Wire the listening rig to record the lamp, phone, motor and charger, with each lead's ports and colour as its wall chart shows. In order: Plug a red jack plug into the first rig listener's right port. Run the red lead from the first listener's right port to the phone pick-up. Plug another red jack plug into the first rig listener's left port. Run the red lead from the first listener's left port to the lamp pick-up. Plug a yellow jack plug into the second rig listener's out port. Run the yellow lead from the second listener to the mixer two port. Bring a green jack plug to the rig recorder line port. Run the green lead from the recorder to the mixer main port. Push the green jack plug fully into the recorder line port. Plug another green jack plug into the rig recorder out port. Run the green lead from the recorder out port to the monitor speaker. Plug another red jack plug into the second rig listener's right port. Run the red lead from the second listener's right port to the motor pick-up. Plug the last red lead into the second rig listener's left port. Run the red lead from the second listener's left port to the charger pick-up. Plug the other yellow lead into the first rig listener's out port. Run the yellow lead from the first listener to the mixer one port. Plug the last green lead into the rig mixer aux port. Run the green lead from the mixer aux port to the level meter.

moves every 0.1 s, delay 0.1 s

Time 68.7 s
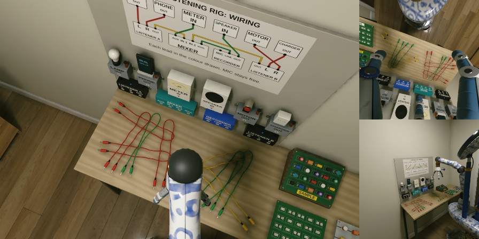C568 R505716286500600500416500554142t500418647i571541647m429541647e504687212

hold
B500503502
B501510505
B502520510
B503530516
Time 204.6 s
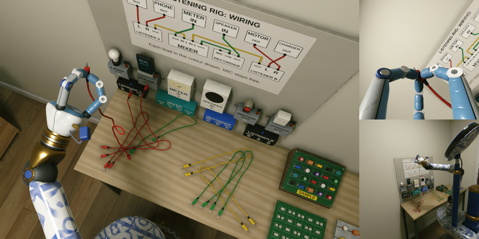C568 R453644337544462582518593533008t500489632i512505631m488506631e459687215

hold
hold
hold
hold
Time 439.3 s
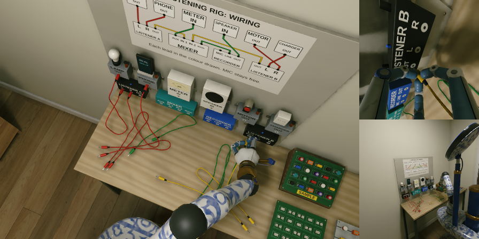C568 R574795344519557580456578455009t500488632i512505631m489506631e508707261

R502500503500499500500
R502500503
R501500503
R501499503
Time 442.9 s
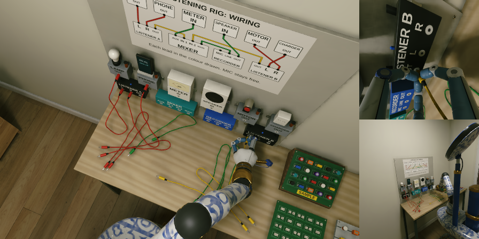C568 R575795347527541587461587471007t500491628i512505631m488505631e511709262

R501500502
hold
hold
R500500502504500497500t500501500i494498497m506498497
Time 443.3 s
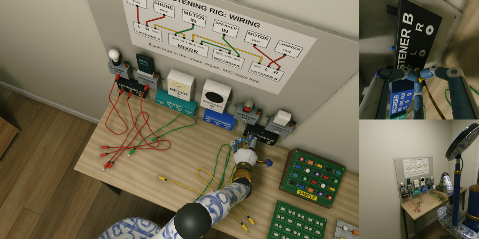C568 R575795347527541587461587471007t500491628i512505631m488505631e511709262

R500500502508501494500t500500499i499500500m501500500
R500501502509502492500t500499500i501500500m499500500
R500501501509502490500t500498500i501501500m498501500
R499501500508502488500t500497501i502501500
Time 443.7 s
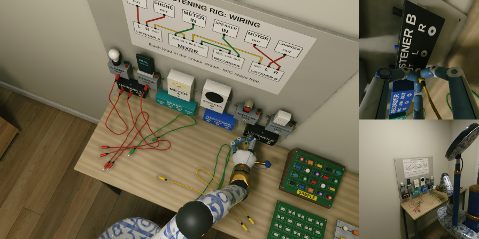C568 R575794347531531590467592479008t500491628i512505631m488505631e512711264

R499501500508502486500
R499502498506501485500i501501500m499501500
R500502498505500486500t500499500
R499502498504500490500t500498500
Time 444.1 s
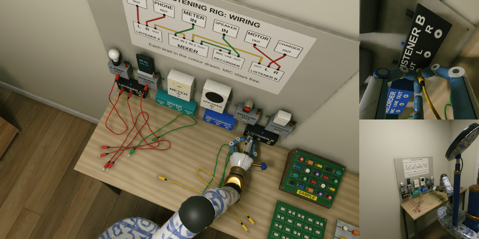C568 R575794347538515591487599490012t500488629i514506631m486506631e515716268

R499502499502500494500t500498501i500501500m500501500
R500501499t500497502i501502501m500502501
Rt500497503m499502501
Rt500497502
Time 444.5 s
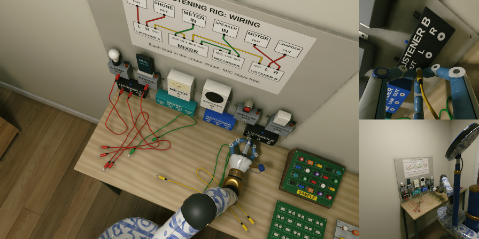C568 R575795346539508592497600493015t500486630i514507632m486507631e516719270

Rm499501501
Rt500499501
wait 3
R500500500t500501500i499500500m501500500
R500501500t500505500i496498500m504498500
hold
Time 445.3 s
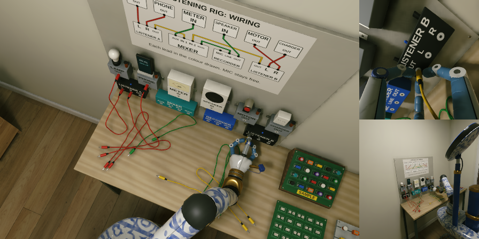C568 R575795346539508592497600493018t500483633i515508632m485509632e516719270

Rt500505500i496498500m504498500
Rt500500499i499500499m501499499
Rt500506495i491495493m509495493
Rt500510492i486492488m515491487
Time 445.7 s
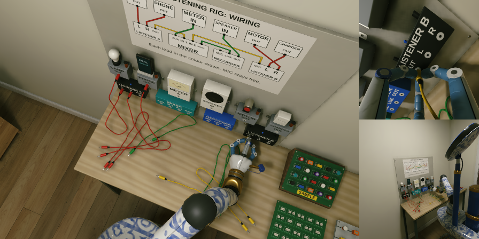C568 R575795346539508592497600493010t500487632i511506632m488507633e516719270

Rt500512491i484491487m516491486
Rm516491487
R501500502t500514490i484490486m518490485
R503500506t500515489i482489483m520489482
